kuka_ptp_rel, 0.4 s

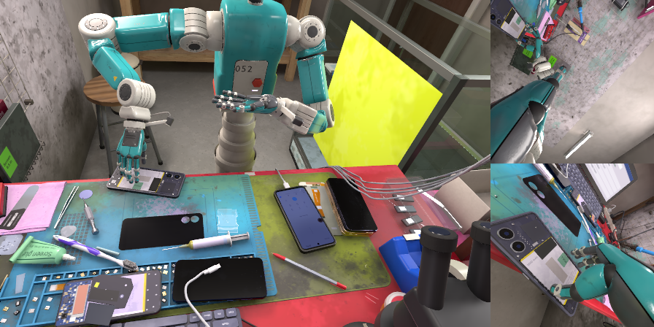R joints -27 86 17 124 43 -52 63, 332 -288 789, 4 2 -100, 97 -23 3, 52, tips 10 6 82, 14 67 83, 3 69 83, -8 58 80, -19 60 72. L joints 39 15 -35 107 125 -40 111, 330 -67 1002, -1 -47 88, 0 88 47, 20, tips 36 -68 50, 18 -96 63, 2 -101 67, -12 -96 64, -26 -79 58. Torso joints 246. Camera 834 -177 1273, -71 19 -68, 16 98 10

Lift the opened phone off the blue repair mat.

R: PTP_REL {A1 -10.72, A2 -27.45, A3 11.16, A4 10.63, A5 -22.75, A6 4.82, A7 -9.30}
R: GRIP(37.6)
R: SET_thumb({thumb_x 0.0, thumb_y 7.4, thumb_z 0.0})
R: SET_index({index_x -0.1, index_y -2.5, index_z 0.2})
R: SET_middle({middle_x 0.0, middle_y -3.5, middle_z 0.5})
R: SET_ring({ring_x 0.0, ring_y -4.7, ring_z 0.0})
R: SET_little({little_x -0.1, little_y -1.1, little_z 0.4})
L: PTP_REL {A1 0.15, A2 -0.05, A3 0.06, A4 -0.21, A5 0.08, A6 -0.09, A7 0.03}
